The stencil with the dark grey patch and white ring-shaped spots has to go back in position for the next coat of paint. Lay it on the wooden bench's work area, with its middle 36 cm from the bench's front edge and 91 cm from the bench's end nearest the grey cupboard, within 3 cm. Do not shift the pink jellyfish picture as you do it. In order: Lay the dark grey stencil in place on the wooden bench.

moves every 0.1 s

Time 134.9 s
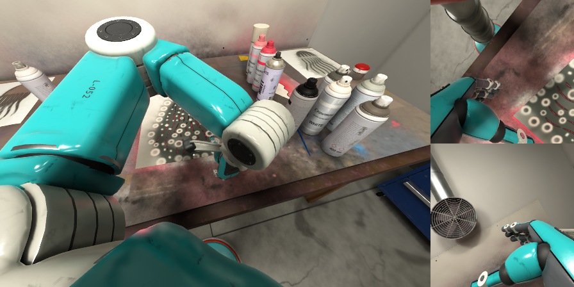C553 R517490299424496565563475573063t510492581i514569582m503570583r492570580l481569568e567533254 L500567291467555577488417555063t510508581i514431582m503430583r491430580l482432568e470523303 E531552

L500500498
hold
hold
hold
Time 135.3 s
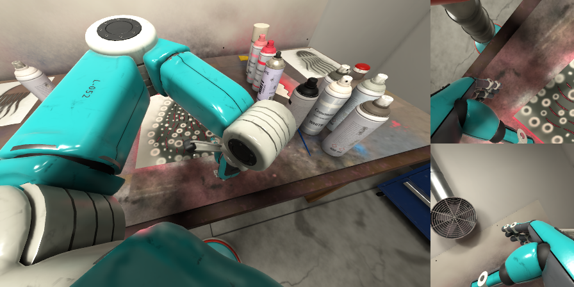C553 R517490299424496565563475573063t510492581i514569582m503570583r492570580l481569568e567533254 L500567291467555577488417555063t510508581i514431582m503430583r491430580l482432568e471523303 E531552

hold
hold
hold
hold
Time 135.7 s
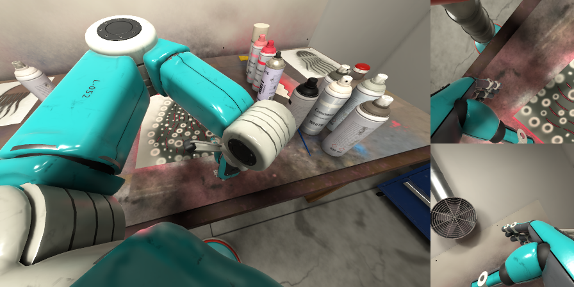C553 R517490299424496565563475573063t510492581i514569582m503570583r492570580l481569568e567533254 L500567291467555577488417555063t510508581i514431582m503430583r491430580l482432568e471523303 E531552

hold
hold
hold
hold
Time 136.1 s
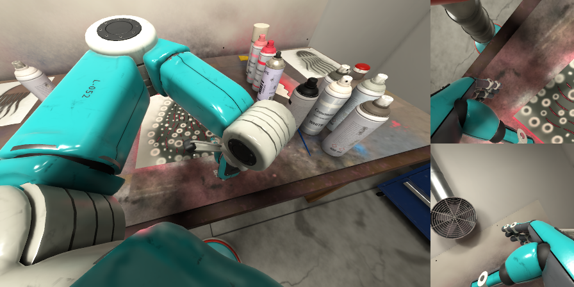C553 R517490299424496565563475573063t510492581i514569582m503570583r492570580l481569568e567533254 L500567291467555577488417555063t510508581i514431582m503430583r491430580l482432568e471523303 E531552

done
